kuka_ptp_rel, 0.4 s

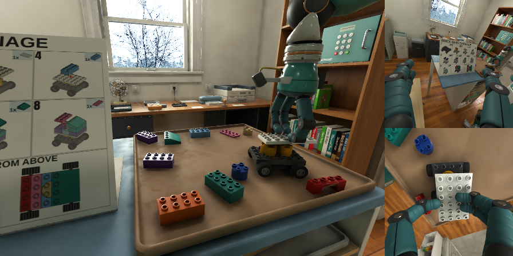R joints 69 120 -77 128 -78 65 -106, 275 -449 955, 1 2 -100, 64 -76 -1, 29, tips 0 -23 130, 12 18 129, -12 27 132. L joints 19 63 43 88 -59 88 -121, 422 456 1198, 58 -79 -19, -76 -61 22, 126, tips 0 75 145, 12 -74 147, -12 -74 147. Torso joints 480. Base. Head -45 17. Camera 174 -66 1081, 67 -68 -29, -71 -70 0

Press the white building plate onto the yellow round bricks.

R: PTP_REL {A1 0.10, A2 -1.02, A3 0.52, A4 -0.03, A5 -0.51, A6 0.57, A7 1.28}
R: GRIP(8.9)
R: SET_thumb({thumb_x 0.0, thumb_y 1.5, thumb_z -0.3})
R: SET_index({index_x 0.0, index_y -0.9, index_z 0.4})
R: SET_middle({middle_x 0.0, middle_y -2.0, middle_z -0.4})
L: PTP_REL {A1 0.04, A2 0.01, A3 -0.07, A4 -0.06, A5 -0.02, A6 -0.01, A7 -0.03}
